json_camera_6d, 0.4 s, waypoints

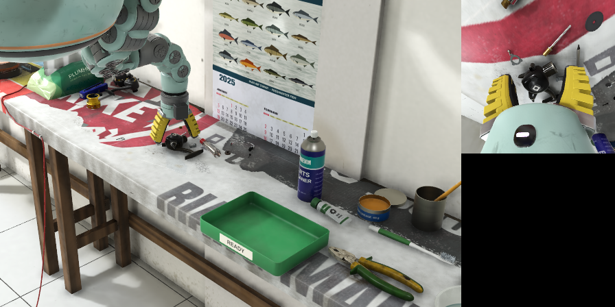R -141 -45 1739, -3 89 45, 92 -16 36, 69. Camera 1512, 2 -89 -46
{"arm": {"position": [-0.141, -0.045, 1.739], "rotation": [-0.392, -0.427, 0.815, 0.920, -0.157, 0.360], "gripper": 0.069}}

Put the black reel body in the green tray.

{"arm": {"position": [-0.141, -0.031, 1.747], "rotation": [-0.391, -0.430, 0.813, 0.920, -0.159, 0.358], "gripper": 0.068}}
